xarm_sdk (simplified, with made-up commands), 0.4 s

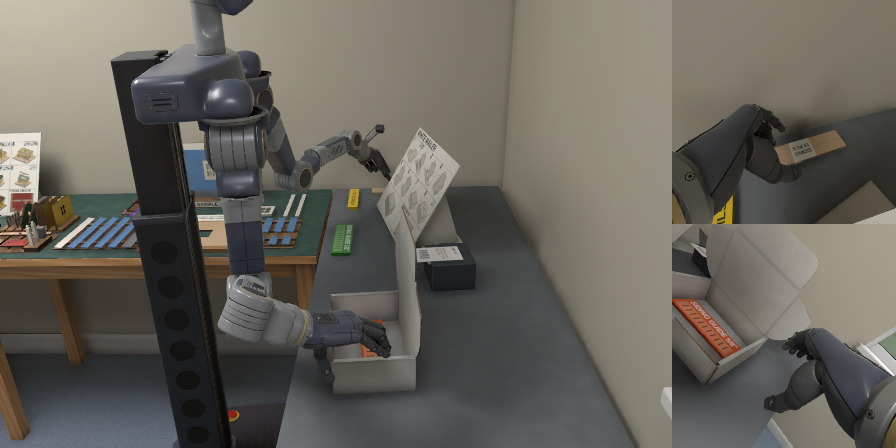R 260 -452 136, 32 11 -94, 89 30 34, 83, tips 15 -2 124, 21 96 125, 4 96 125, -12 96 122, -27 93 108. L 510 675 80, 57 -6 -82, -13 -99 -2, 41, tips 15 -8 125, 15 -85 125, 6 -44 75, -10 -40 66, -22 -39 60. Base. Camera 190 -1266 749, 6 91 -40, 100 -9 -5
right.set_servo_cartesian([260.5, -452.2, 136.4, 160.1, -0.3, 108.4])
right.set_gripper_position(737)
right.move_thumb(14.9, -2.3, 124.0)
right.move_index(20.8, 95.7, 125.3)
right.move_middle(4.2, 96.1, 125.0)
right.move_ring(-12.3, 96.5, 121.7)
right.move_little(-26.5, 93.4, 107.5)
left.set_servo_cartesian([509.6, 675.0, 79.5, -178.8, -34.9, -8.1])
left.set_gripper_position(363)
left.move_thumb(15.3, -8.3, 124.8)
left.move_index(15.3, -85.1, 125.5)
left.move_middle(6.2, -43.5, 74.5)
left.move_ring(-9.8, -40.3, 66.2)
left.move_little(-21.5, -39.4, 59.9)
base.move(0.0, 0.0, 0.0)

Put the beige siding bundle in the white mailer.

right.set_servo_cartesian([260.4, -452.2, 136.5, 160.0, -0.3, 108.4])
right.set_gripper_position(739)
right.move_thumb(14.9, -2.4, 124.0)
right.move_index(20.8, 95.9, 125.2)
right.move_middle(4.3, 96.3, 125.0)
right.move_ring(-12.2, 96.8, 121.6)
right.move_little(-27.4, 96.7, 105.7)
left.set_servo_cartesian([536.3, 680.8, 39.3, -178.8, -34.9, -8.0])
left.set_gripper_position(362)
left.move_thumb(15.3, -8.2, 124.8)
left.move_index(15.3, -85.2, 125.5)
left.move_middle(6.5, -43.6, 74.7)
left.move_ring(-9.9, -40.2, 65.8)
left.move_little(-21.3, -39.4, 60.0)
